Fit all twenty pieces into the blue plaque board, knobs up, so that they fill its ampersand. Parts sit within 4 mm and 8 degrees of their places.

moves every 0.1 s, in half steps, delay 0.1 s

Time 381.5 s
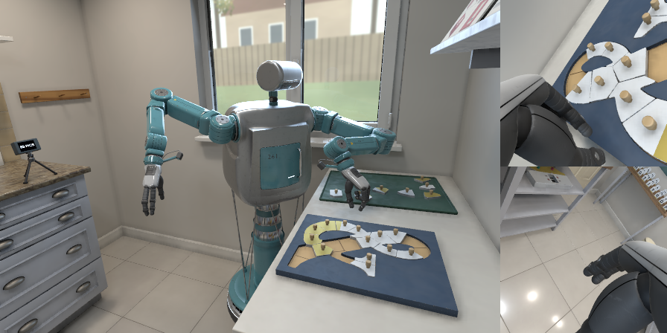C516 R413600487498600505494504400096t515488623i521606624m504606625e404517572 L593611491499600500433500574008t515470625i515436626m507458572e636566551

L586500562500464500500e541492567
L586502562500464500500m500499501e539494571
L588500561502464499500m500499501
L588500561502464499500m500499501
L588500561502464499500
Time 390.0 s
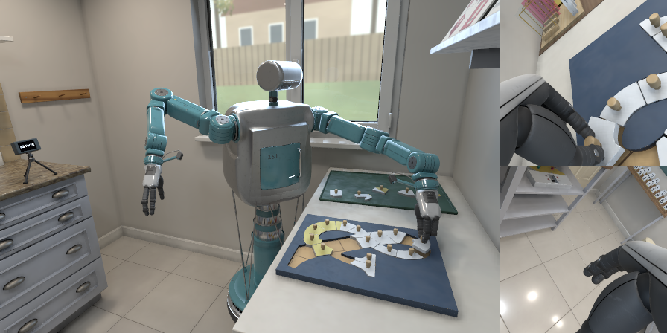C516 R413600487498600505494504400096t515488623i521606624m504606625e405517572 L623616441500600500516500599003t516467624i516443626m506455565e621562535

L501500502
L500500500500500500500
hold
L501504497496506501500
L502508496491510501500
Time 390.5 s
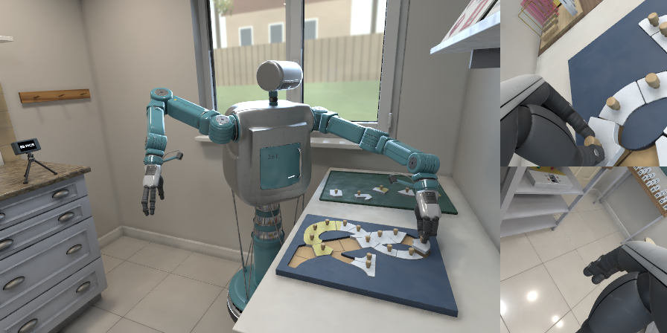C516 R413600487498600505494504400096t515488623i521606624m504606625e405517572 L623616440500600499517501599003t516467624i516443626m506455565e621562535

L502510499494508502500
L500510500t500493499
L499508498
L500508500
L500510500500502500500
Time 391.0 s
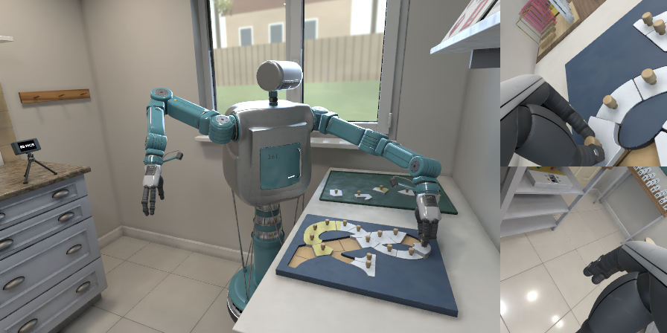C516 R413600487498600505494504400096t515488623i521606624m504606625e405517572 L623618440499600496522504598003t516467625i516443626m506455565e621564535

L500510500500504500500
L499510498500504500500
L499508498
L499504498500502500500
hold
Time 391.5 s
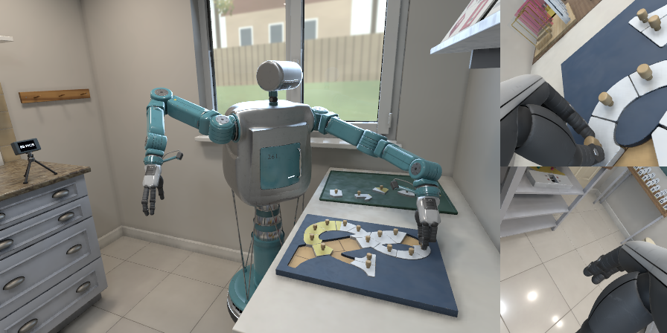C516 R413600487498600505494504400096t515488623i521606624m504606625e405517572 L623620440499600496524504597003t516467625i516443626m506455565e619565534

hold
L502502499504500499500t500495498i501505498
L501502497508500497500t500498500i500502500
L499502498506500498500t500501500i500499500
Lt500501500i500499500
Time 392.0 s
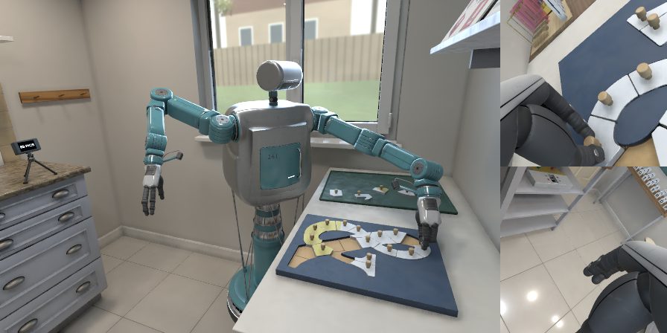C516 R413600487498600505494504400096t515488623i521606624m504606625e405517572 L623620439500600499525501597004t515468625i516442626m506455565e615563531

Lt500502500i500498500
L500498500t500502500i499497500
L500492500t500504500i499494500m500500502
L500484500t500502500i499496500m500502504
L501474502t500500499m500501503
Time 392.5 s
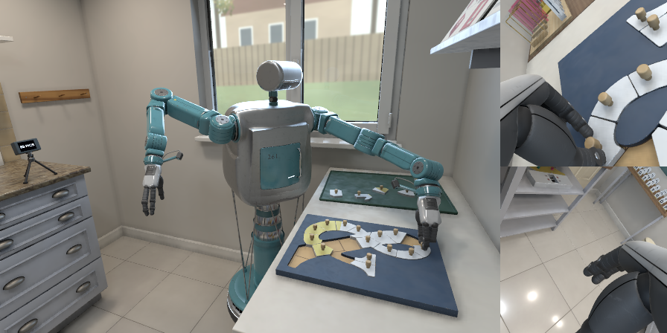C516 R413600487498600505494504400096t515488623i521606624m504606625e405517572 L623620440500600500525500597010t515471625i515437626m506455566e615563531

L502468503500502500500t500499500m500500502
L503466515500506500500t500499500m500500502
L506470530500512500500i500500499m500500502
L511480555500520500500m500500502
L513490576500528500500m500500502e574510568
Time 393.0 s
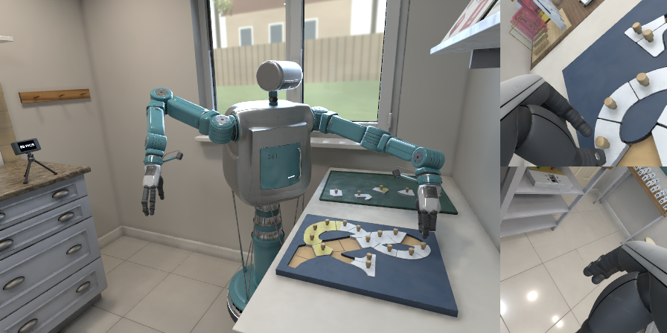C516 R413600487498600505494504400096t515488623i521606624m504606625e405517572 L624612444500600500531500595009t515470625i515437625m506456570e623561536

L516498591501534502500m500500502e570510573
L518500597501538502500m500500502
L518502597501540502500m500500502
L518500597501538502500m500500502
L518500597501538502500
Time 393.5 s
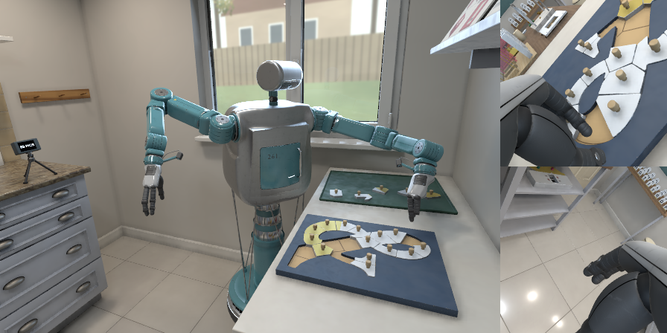C516 R413600487498600505494504400096t515488623i521606624m504606625e404517572 L629611469501600499560500580009t515470625i515436625m507456573e640565556

L518502597501538502500
L520502596501538502500
L520500596501538502500
L518500597503538501500e521490563
L518500597503538501500e519486560
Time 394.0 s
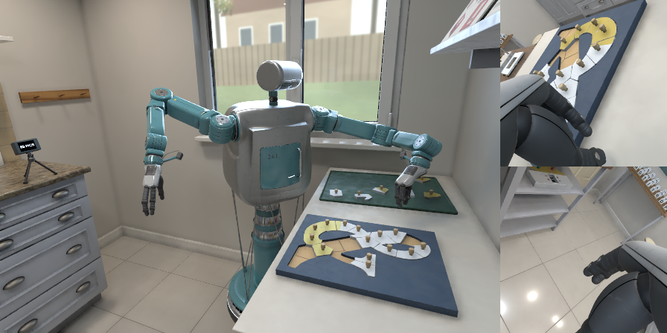C516 R413600487498600505494504400096t515488623i521606624m504606625e404517572 L634611495500600499583500555009t515470625i515436625m507456574e648566574

L520500596501538502500
L518502597501540502500
L519502598501540502500
L520500596501538502500
L520500596500538500500
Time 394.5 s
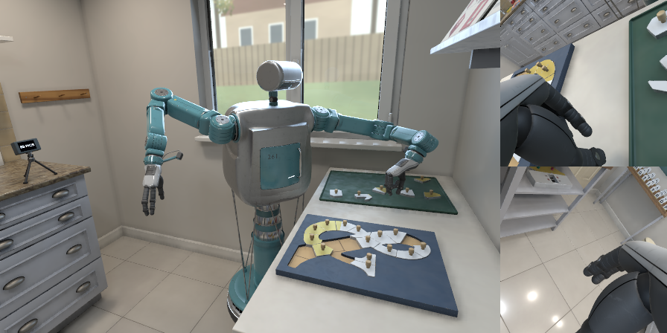C516 R413600487498600505494504400096t515488623i521606624m504606625e405517572 L639611521500600500597500523009t515470625i515436625m507456574e652562591

L518500597500538500500
L518500597501538502500
L520502596503536501500
L518504594503536501500
L517504592500536500500
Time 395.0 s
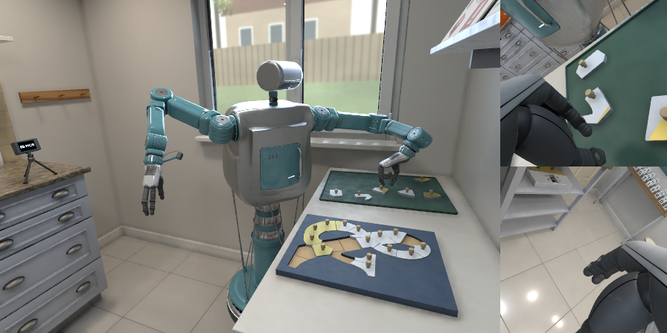C516 R413600487498600505494504400096t515488623i521606624m504606625e405517572 L644611547500600499599500488009t515470625i515436625m507456574e653557607

L514506580500532500500
L512510564503526501500
L508510540503516501500
L505506521500508500500
hold
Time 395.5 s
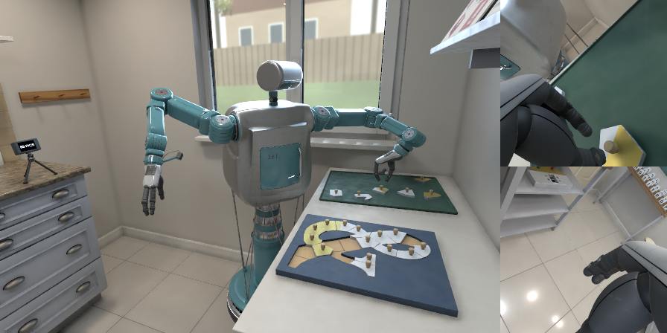C516 R413600487498600505494504400096t515488623i521606624m504606625e405517572 L647613564500600500594500465009t515470625i515436625m507456574e651551617

hold
L500500500
hold
L500502500
L500514500
L499526503
L499532503
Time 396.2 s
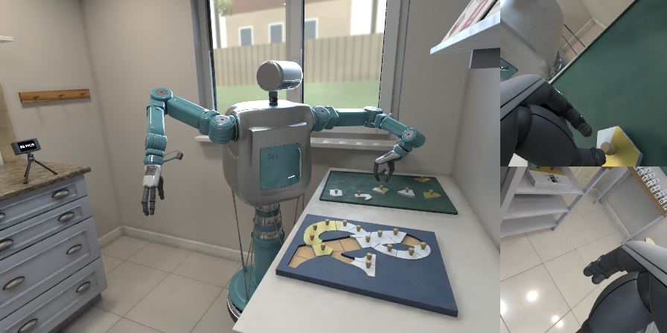C516 R413600487498600505494504400096t515488623i521606624m504606625e405517572 L647614565500600499594500465009t515470625i515436625m507456574e651550618

L498532501502500499500
L500526500
L500518500t500497500i500502500
L500512500t500494500i501504501
hold
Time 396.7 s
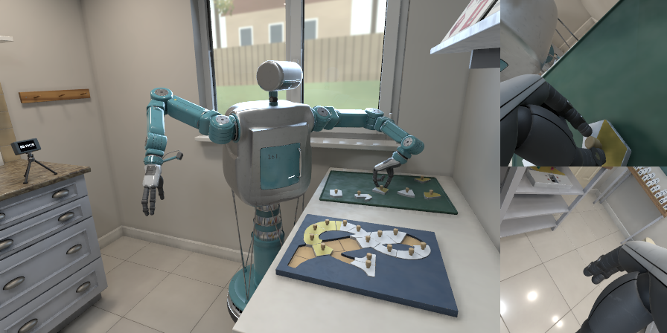C516 R413600487498600505494504400096t515488623i521606624m504606625e405517572 L647622565500600500594500465008t515470625i515437625m507456574e651553617

L500502500t500495500i501505500
Lt500499499
Lt500496498i500506498m500500499
Lt500494498i500507498m500500497
hold
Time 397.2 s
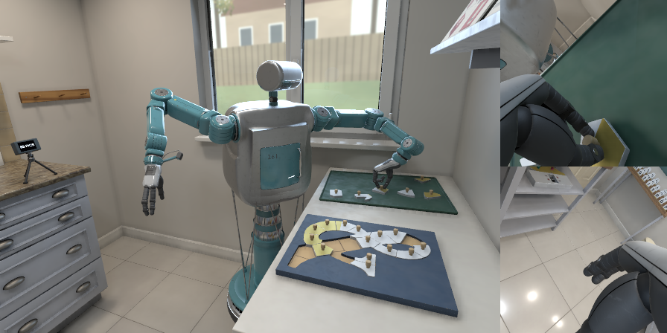C516 R413600487498600505494504400096t515488623i521606624m504606625e405517572 L647623565500600500594500465002t515466624i516441626m507456573e651553616

L500498500t500493498i501506498m500500497
L500490500m500500497
L500480500t501493498m500500497
L499466498m500500497
L497458495500498500500i501507498m500500497
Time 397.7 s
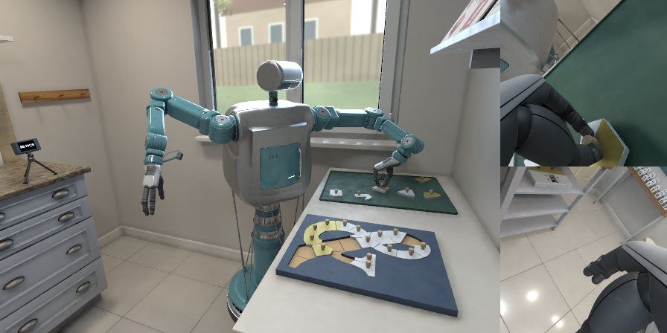C516 R413600487498600505494504400096t515488623i521606624m504606625e405517572 L647620565500600500594500465002t515465624i516441626m507456569e651552617

L490456485500490500500m500500497
L480462475501484502500
L470474460498476501500
L461488449498468501500
L456496443500464500500
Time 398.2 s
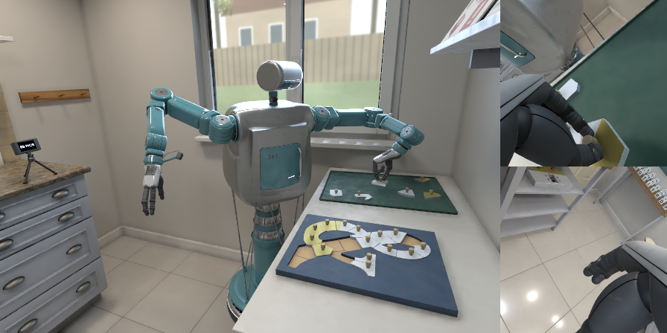C516 R413600487498600505494504400096t515488623i521606624m504606625e405517572 L641610558500600500598500479002t515465624i516441626m507456565e651551617

L455498441500462500500
L456500443500462500500
L456500443498462501500e503506483
L455500441498462501500e504504481
L456500443498462501500
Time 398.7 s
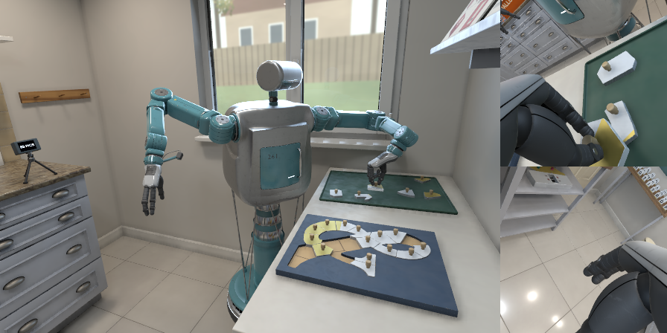C516 R413600487498600505494504400096t515488623i521606624m504606625e405517572 L629610543500600500599500514002t515465624i516441626m507456565e652554612

L456500443500462500500
L456500443500462500500
L455500441498464501500
L455500441498464501500
L456498443500462500500
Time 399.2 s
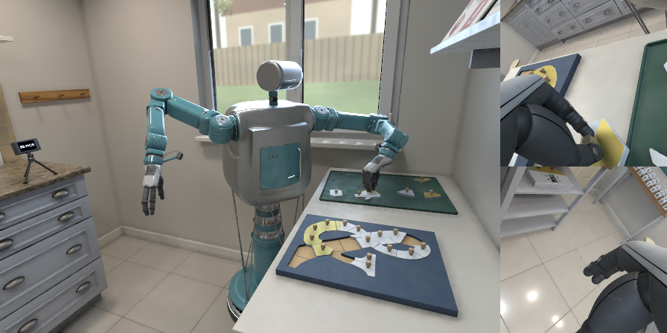C516 R413600487498600505494504400096t515488623i521606624m504606625e404517572 L617610527500600500588500547002t515465624i516441626m507456565e653557606

L456500443500462500500
L456500443498462501500
L455500441498462501500
L455498441500462500500
L454500444500462500500
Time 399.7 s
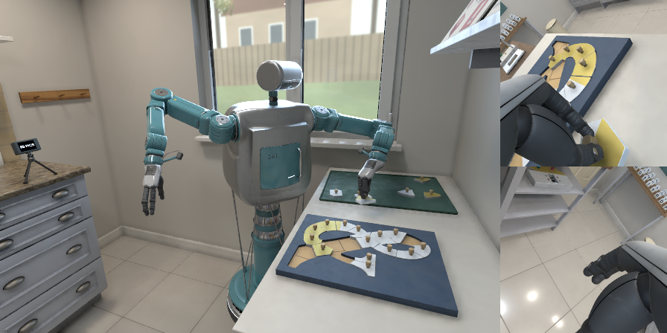C516 R413600487498600505494504400096t515488623i521606624m504606625e404517572 L605610511500600500567500574002t515465624i516441626m507456565e652563594

L454500444500462500500
L456500443498462501500e484518434
L455500441498462501500
L455500441499460498500
L456500443499460498500
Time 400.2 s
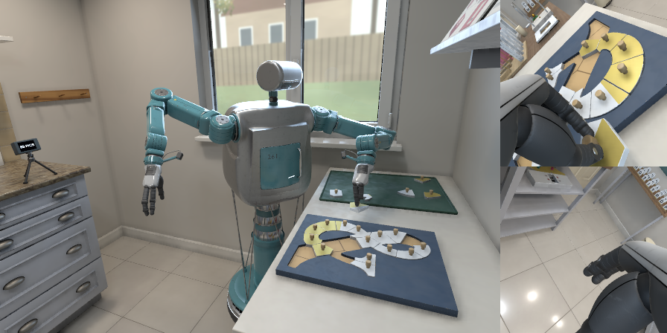C516 R413600487498600505494504400096t515488623i521606624m504606625e405517572 L593610495500600500537500593002t515465624i516441626m507456565e648569576

L456498443500462500500
L456498443500462500500
L455500441500462500500
L455500441498464501500
L456500443497464499500
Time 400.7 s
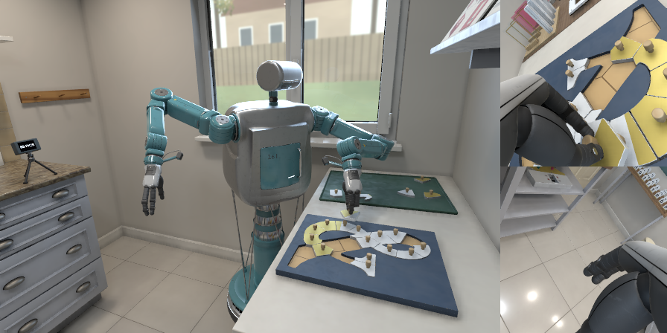C516 R413600487498600505494504400096t515488623i521606624m504606625e405517572 L581610480500600501502499600002t515465624i516441626m507456565e636574555

L456500443499462498500
L453500442500462500500
L453500442500462500500e424492438
L456500443499464498500e423488444
L458504446499466498500e421490452
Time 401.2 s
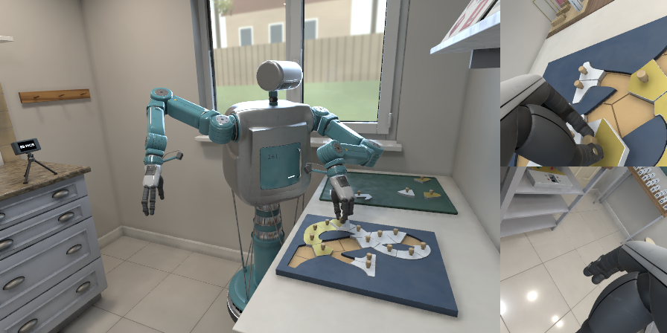C516 R413600487498600505494504400096t515488623i521606624m504606625e405517572 L569610464500600501467499594002t515465624i516441626m507456565e617575537

L462512451499468498500
L471520462498476501500
L480524475498484501500e460494484
L491522487e483490490
L497514495499498498500e497492495
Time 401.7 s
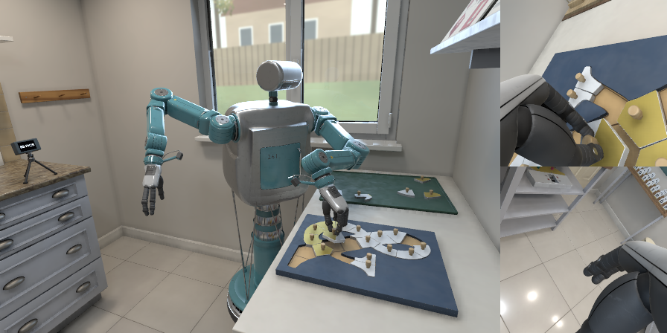C516 R413600487498600505494504400096t515488623i521606624m504606625e405517572 L561614454500600500447499585002t515465624i516441626m507456565e599573528

L500508500e502498499
Le501498502
hold
hold
L502508499496500501500
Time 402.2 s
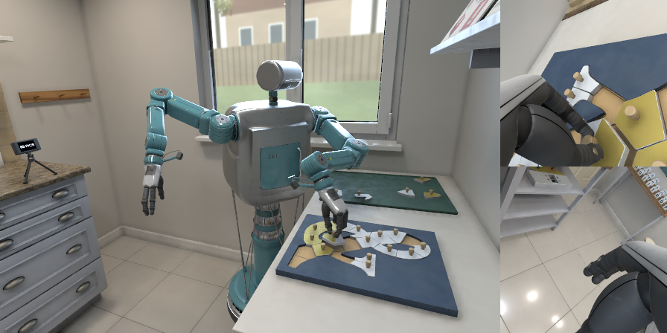C516 R413600487498600505494504400096t515488623i521606624m504606625e404517572 L561616453500600500446500584002t515465624i516441626m507456565e598572527

L501510497490500500500
L500510500
L500508500
L500508500
L500508500
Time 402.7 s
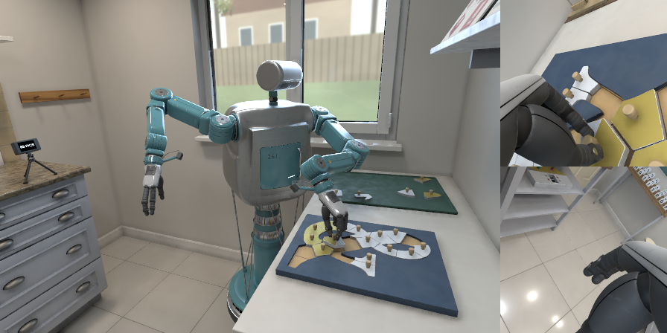C516 R413600487498600505494504400096t515488623i521606624m504606625e404517572 L561618453501600496446504584002t515465624i516441626m507456565e599574528

L498510501
L496510501
L496510501
L496508501
L498504501
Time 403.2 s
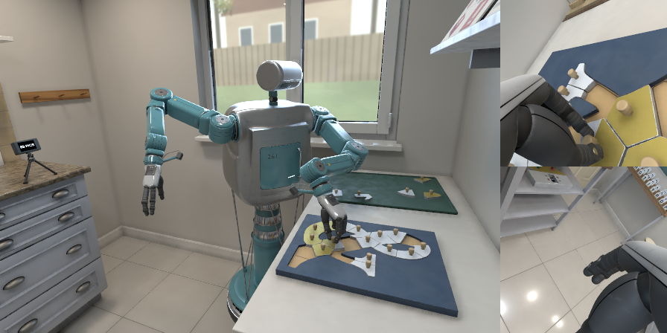C516 R413600487498600505494504400096t515488623i521606624m504606625e404517572 L560621453501600496446504584002t515465624i516441626m507456565e599575529

hold
hold
L500500500506500501500t500495499i501505499m500500499e498490494
L499500498508500502500t500498500i500502500e498482489
L499500498506500501500t500501500i500499500m500500501
L502500499503500501500t500502500m500500501e501486494
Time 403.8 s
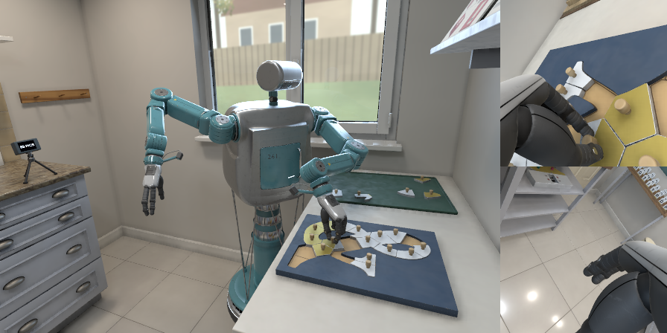C516 R413600487498600505494504400096t515488623i521606624m504606625e405517572 L560621453500600499447501584002t515465624i516440626m507456565e598574528

Li500498500e502484496
Lt500503500i499498500
L500492500i499497500e504486495
L500484500m500500502e505480494
L500472500e507478495
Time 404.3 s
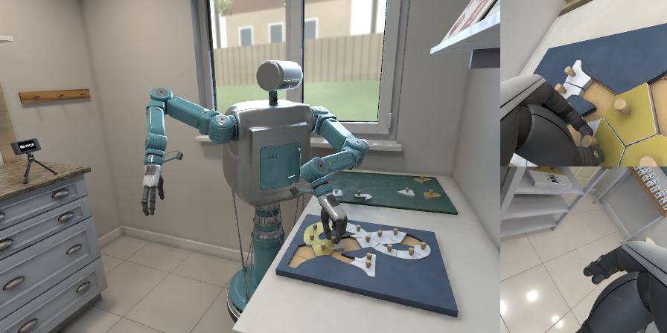C516 R413600487498600505494504400096t515488623i521606624m504606625e404517572 L560620453500600500446500584007t515469624i515438626m507456566e599570527

L502466503500502500500t500501500m500500502
L512466511500506500500i500500499m499500502
L525470522500512500500
L543480538500520500500m500500502
L558490553500528500500m500500502
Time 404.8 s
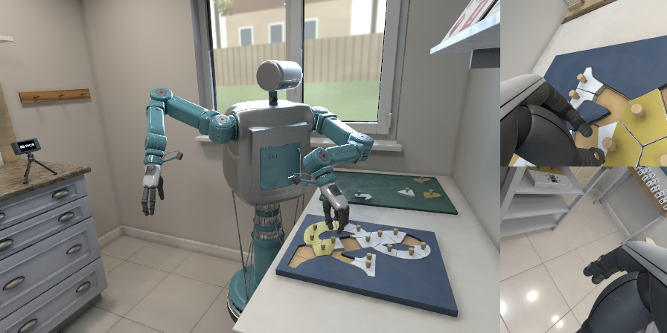C516 R413600487498600505494504400096t515488623i521606624m504606625e404517572 L563612455500600500451500587009t515470624i515437625m506456569e605566527

L566498561502534499500m500500502
L571500565503538501500m500500502
L574500566501538502500m500500502
L574500566501536502500m500500502
L572500567502536499500m500500502
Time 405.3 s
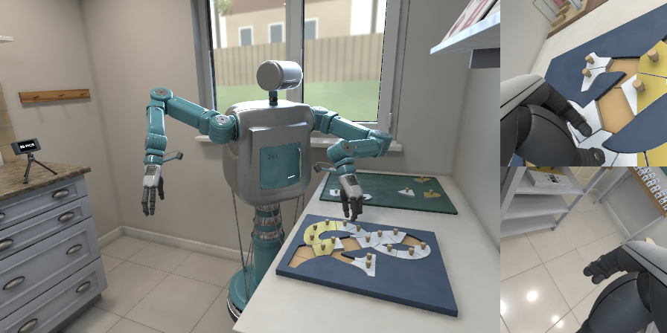C516 R413600487498600505494504400096t515488623i521606624m504606625e404517572 L580611472500600500480500598009t515470624i515436625m506456572e631567545

L572500567502538499500m500500502
L574500566501538502500
L574500566501538502500
L574500566500536500500
L574500566500536500500
